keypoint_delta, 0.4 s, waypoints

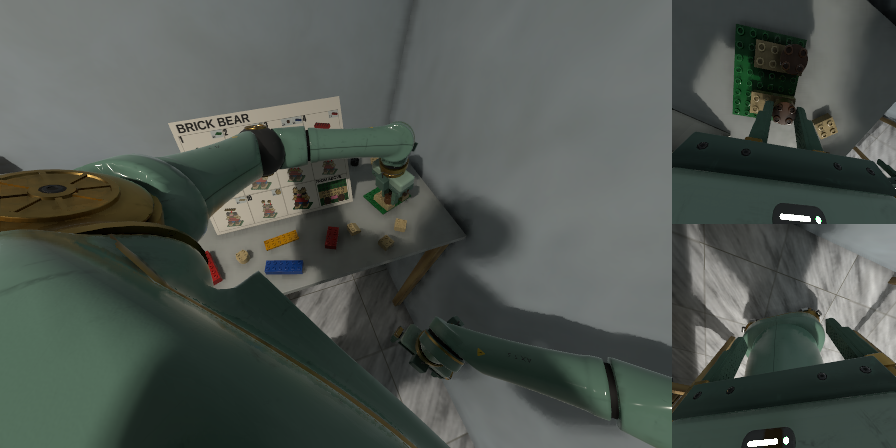R 205 678 62, 0 100 0, 77 0 -64, 110. L 162 503 460, 14 98 11, 57 1 -82, 30. Base. Head 40 54. Camera 1313, 0 81 58, 100 0 0

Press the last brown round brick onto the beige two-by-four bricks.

L500507500494500508505500492 B500500500 E500500
